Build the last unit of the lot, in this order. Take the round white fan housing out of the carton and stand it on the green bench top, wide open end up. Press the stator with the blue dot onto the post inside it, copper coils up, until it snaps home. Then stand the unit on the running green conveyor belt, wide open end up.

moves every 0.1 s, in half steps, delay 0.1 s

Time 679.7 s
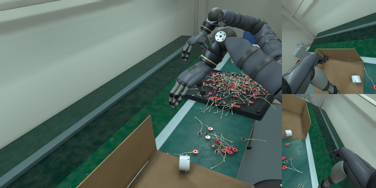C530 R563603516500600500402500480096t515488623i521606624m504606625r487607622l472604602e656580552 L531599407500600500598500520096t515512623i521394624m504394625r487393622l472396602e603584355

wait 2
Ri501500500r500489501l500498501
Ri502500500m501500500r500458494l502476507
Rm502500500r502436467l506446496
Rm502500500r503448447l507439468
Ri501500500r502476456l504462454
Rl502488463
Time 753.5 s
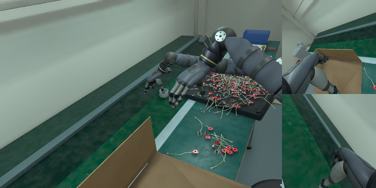C530 R506655529500600500400500507066t515492624i515602625m506543574r490540566l479539560e606628539 L531599407500600500598500520096t515512623i521394624m504394625r487393622l472396602e602584355

hold
hold
hold
hold
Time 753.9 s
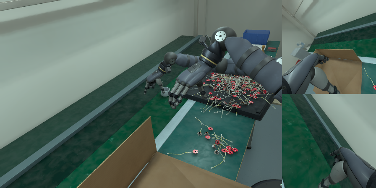C530 R506655529500600500400500507066t515492624i515602625m506543574r490540566l479539560e606628539 L531599407500600500598500520096t515512623i521394624m504394625r487393622l472396602e602584355

done
